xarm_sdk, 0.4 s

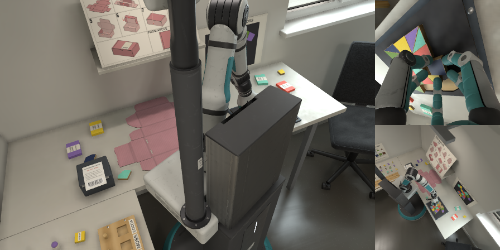R 165 -425 840, -19 -32 -93, 97 -23 -11, 38, tips 0 -27 147, 26 -8 147, 16 22 147, -16 22 147, -26 -8 147. Base. Camera -348 437 1688, 56 -48 -68, -69 -72 -6
arm.set_servo_cartesian([165.2, -424.8, 840.0, -173.0, 20.5, 78.9])
arm.set_gripper_position(204)
arm.move_thumb(0.0, -26.9, 146.6)
arm.move_index(25.7, -8.0, 146.7)
arm.move_middle(16.0, 22.1, 146.7)
arm.move_ring(-15.7, 21.8, 146.7)
arm.move_little(-25.6, -8.5, 146.6)
base.move(0.0, 0.0, 0.0)

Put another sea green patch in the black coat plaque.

arm.set_servo_cartesian([161.9, -432.7, 840.8, -173.0, 20.6, 78.9])
arm.move_thumb(0.0, -27.0, 147.0)
arm.move_index(25.5, -7.9, 146.7)
arm.move_middle(15.9, 22.2, 146.8)
arm.move_ring(-15.5, 21.9, 147.1)
arm.move_little(-25.4, -8.8, 147.1)
